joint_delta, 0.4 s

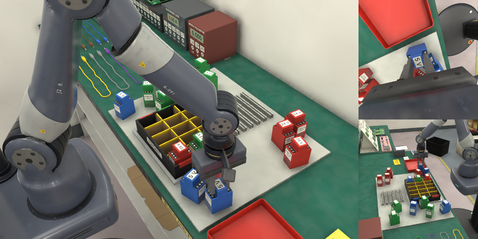R joints 31 33 105 1 43 64, 383 -193 96, 0 1 -100, -99 10 0, 27. Torso joints 511. Base. Camera 81 -622 756, 34 68 -65, 86 -50 -7

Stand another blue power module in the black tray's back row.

R486409467498624510473 B500500500
